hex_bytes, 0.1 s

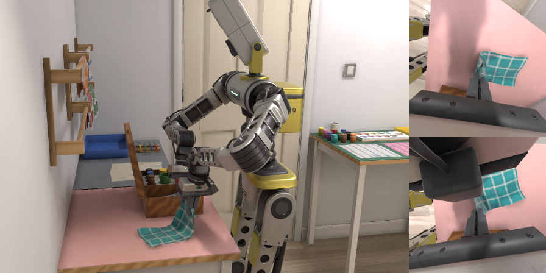R -61 609 1464, 0 97 -25, -91 -11 -41, 2. L -35 628 1401, -16 98 15, -91 -9 -41, 3. Base. Camera 716, 0 25 97, 100 -2 0

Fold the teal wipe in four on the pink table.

80185E8017BF7DE7F9FFF80484A7FE8017D080FF39800800800
